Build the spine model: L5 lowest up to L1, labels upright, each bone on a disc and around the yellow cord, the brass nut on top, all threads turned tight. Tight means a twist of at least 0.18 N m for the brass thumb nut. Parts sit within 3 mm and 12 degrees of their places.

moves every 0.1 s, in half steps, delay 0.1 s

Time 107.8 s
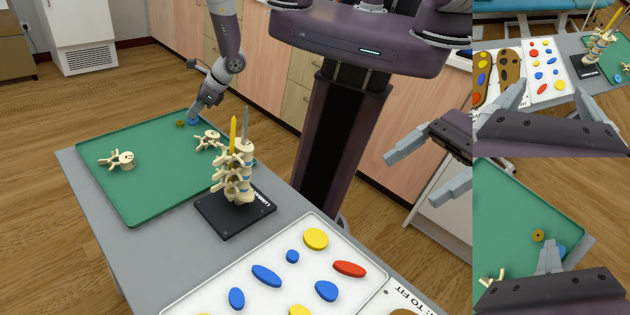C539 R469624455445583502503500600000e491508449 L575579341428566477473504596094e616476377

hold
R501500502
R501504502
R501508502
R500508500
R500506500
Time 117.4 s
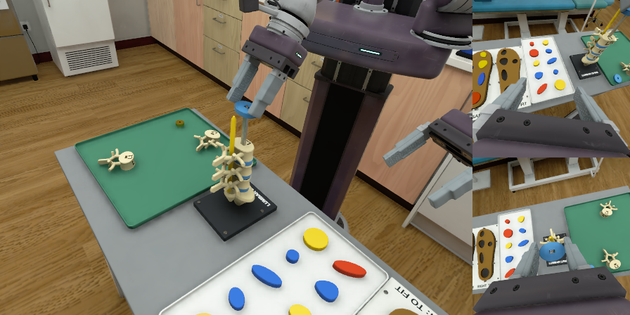C539 R506565366457583465438501579049e533459421 L575579341428566477473504596094e616476377

R500560503
R500562503
R500554503
R500538503
R500520503
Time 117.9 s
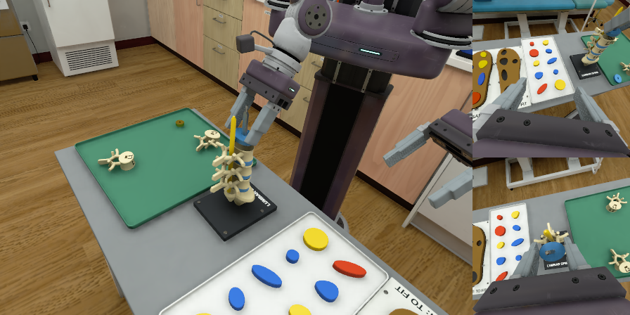C539 R506581365457583465439501579049e533470415 L575579340428566477473504596094e616476377

hold
hold
hold
R498500501500500500500
hold
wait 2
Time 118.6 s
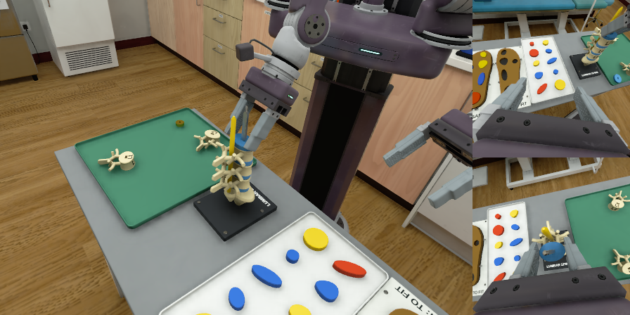C539 R506582365457583465438501579049e533471414 L575579341428566477473504596094e616476377

R500498503
hold
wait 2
R500498503500500500515
hold
hold
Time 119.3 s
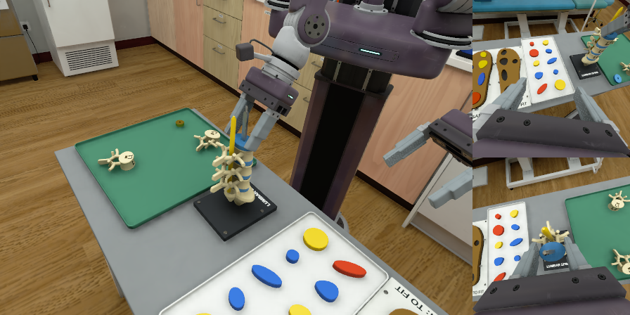C539 R506582365457583465438501579064e533471414 L575579341428566477473504596094e616476377

hold
R515492516500500500497
R533488536500504500500
R537486567498518501500
R526494596497536502500
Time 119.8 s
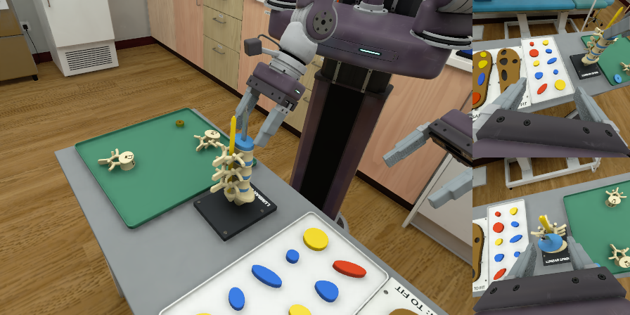C539 R511580373455583467443501582061e537468418 L575579340428566477473504596094e616476377

R494514613498550504500
R459534617500560503500
R442546615501564504500
R438550613499566506500
R438550613501568507500
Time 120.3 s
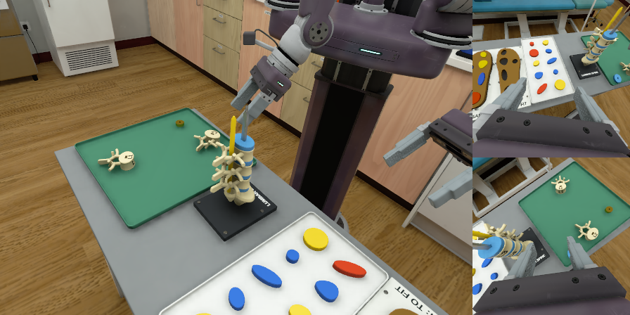C539 R504587399442581491486501599061e539471418 L575579341428566477473504596094e616476377

R440550615502568506500
R443554612502566506500
R450560602502560506500
R462568582501550504500
R476568554501536502500
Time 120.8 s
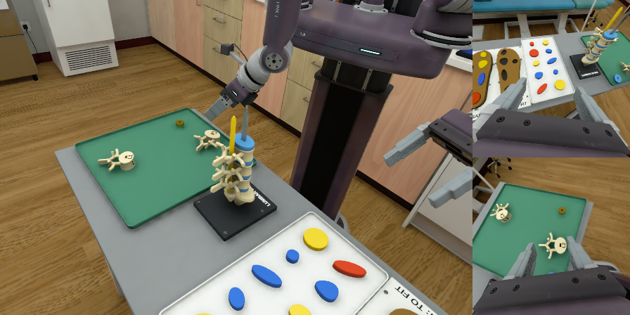C539 R489602427443578526543501590061e525486413 L575579341428566477473504596094e616476377

R489556529501522502500
R497538512501510502500
R501520504
hold
hold
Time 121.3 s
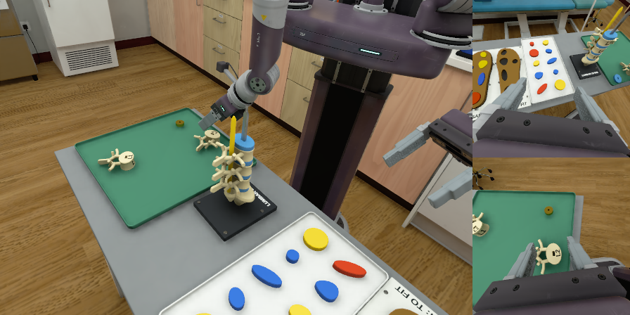C539 R487614432447577535555501583061e518500410 L575579341428566477473504596094e616475377

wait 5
R501498502
hold
hold
hold
R500500503500500500485
hold
hold
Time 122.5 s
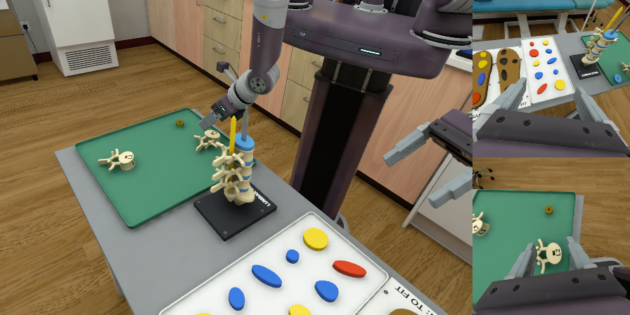C539 R487614432447577535555501583046e518500410 L575579341428566477473504596094e616476377

hold
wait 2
R500520500500504500500
R502540499500506500500
R503546500
R501538502497502500500
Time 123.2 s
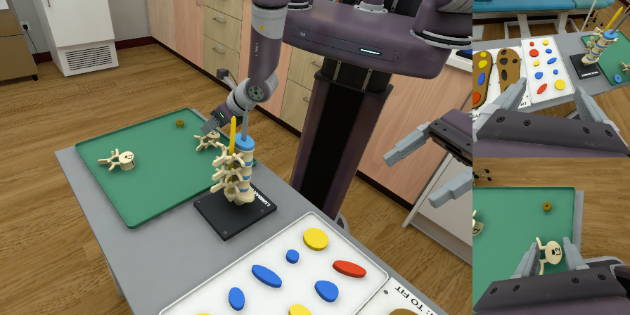C539 R487619431447577536557500582046e518504409 L575579341428566477473504596094e616476377

R500522503
hold
R501500502
hold
R501498502500500500485
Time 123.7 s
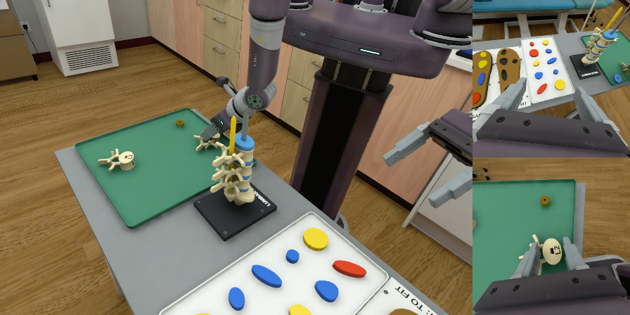C539 R487623431448577536558501581046e518510409 L575579341428566477473504596094e616475377

hold
hold
R500500503
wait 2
R501486502500512500500
R502476503500526500500
R506474501500544500500
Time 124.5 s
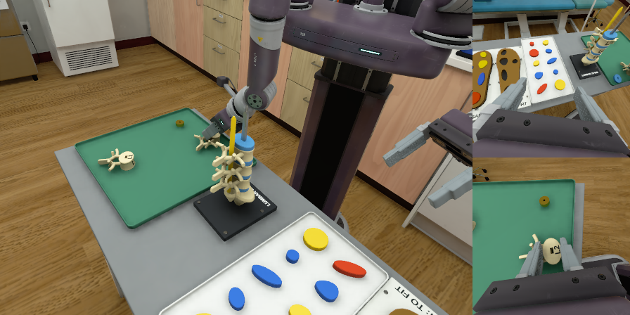C539 R488622431449577538561501580035e517509409 L575579341428566477473504596094e616476377

R509478495500558500500
R511488489500566500500
R513502487502566499500
R513512490502558499500
R509518495499548498500
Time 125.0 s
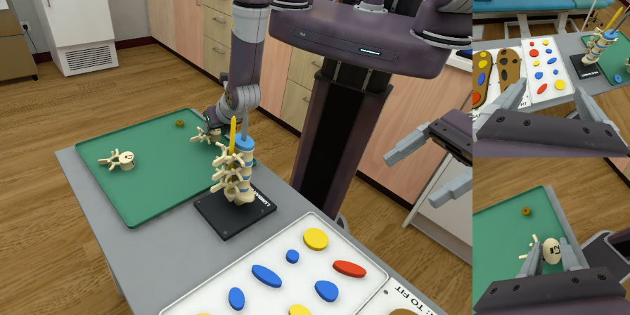C539 R490619429474577558592501540035e510506406 L575579341428566477473504596094e616476377

R506520498497534500500
R503518500498520501500
R501512502
R501504502500502500500
hold
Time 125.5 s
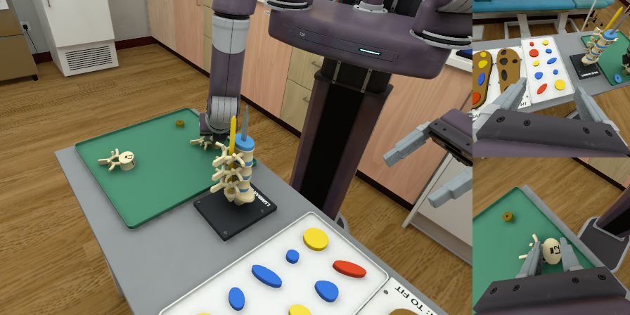C539 R491623428491577563599501513035e504512406 L575579341428566477473504596094e616475377

hold
R500498503500500500511
hold
hold
hold
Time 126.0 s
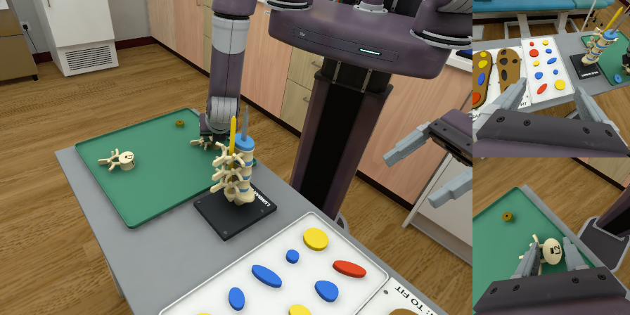C539 R491623428491577563599501513046e504512406 L575579341428566477473504596094e616475377

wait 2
R501476502500500500520
R500452503500496500500
R496444501500472500500
R493448501500448500500
R492454499501436502500
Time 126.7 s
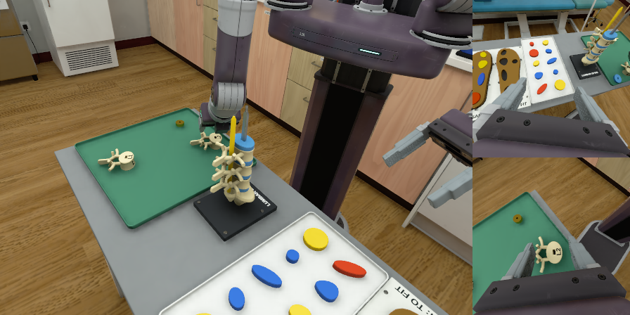C539 R491614428482577561596501527066e506504406 L575579341428566477473504596094e616476377

R492458499503432500500
R493460498503430500500
R494462499501432502500
R498476501500432503500
R501494502501430504500
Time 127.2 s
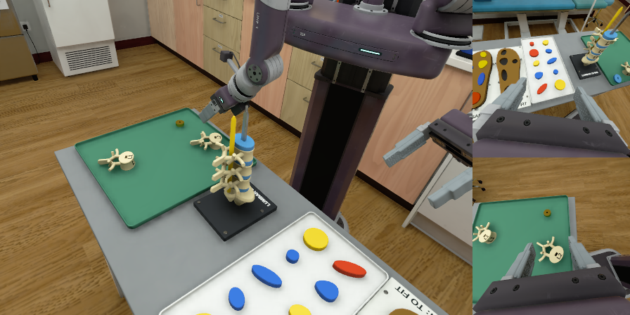C539 R489603427446577536557501582066e522490410 L575579341428566477473504596094e616476377

R502514499502432503500
R501530494501434502500
R499536493500442500500e509542508
R499534493498452501500e501542507 Le499500498
R500532497498470501500
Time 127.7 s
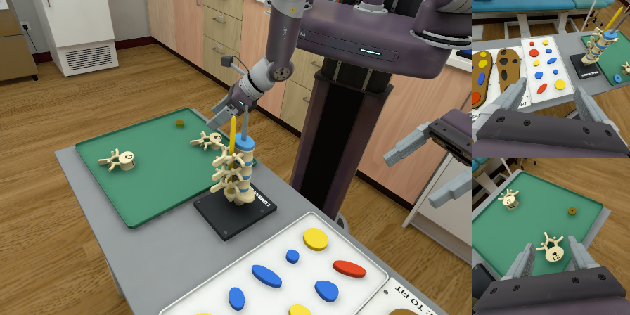C539 R489610426434575503505501600066e527499414 L575579341428566477473504596094e616475377

R502528499500484500500
R500516500
hold
hold
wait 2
R500522503498496501500
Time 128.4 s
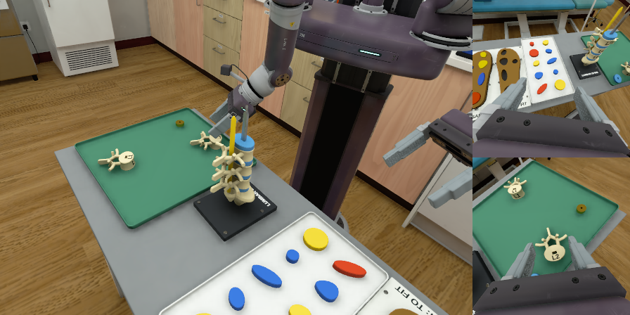C539 R490614426434575498498501600066e526503414 L575579341428566477473504596094e616475377

R499544506498494501500
R499550506500496500500
R500542503
R501524502
hold
